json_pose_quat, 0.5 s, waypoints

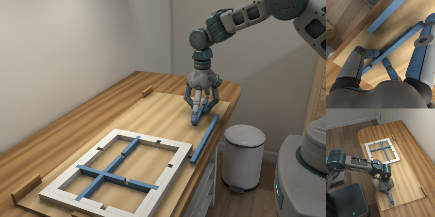R 431 -304 27, 0 0 -100, 100 0 0, 18, tips 0 -18 157, 124 0 138, 0 19 157, -124 0 139. Camera 245 628 481, 31 -85 -43, -95 -32 -3
{"arm": {"position": [0.431, -0.304, 0.027], "rotation": [0.000, -0.706, -0.708, 0.001], "gripper": 0.018, "thumb": [0.000, -0.018, 0.157], "index": [0.124, 0.000, 0.138], "middle": [0.000, 0.019, 0.157], "ring": [-0.124, 0.000, 0.139]}}

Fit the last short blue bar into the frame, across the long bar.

{"arm": {"gripper": 0.000, "thumb": [0.000, -0.010, 0.158], "index": [0.125, 0.000, 0.137], "middle": [0.000, 0.011, 0.157], "ring": [-0.124, 0.000, 0.138]}}
